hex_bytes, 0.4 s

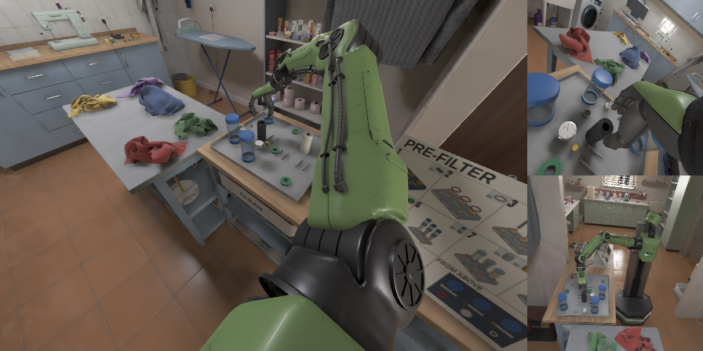R -8 382 681, 0 100 0, -87 0 48, 51, tips 15 14 124, 23 80 125, 6 80 125, -10 40 66. Base. Head -49 48. Camera 514, 0 75 66, 100 0 0

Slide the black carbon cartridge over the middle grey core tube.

7F88088787FF804855765800800800800800800800800800800800800800800800800800
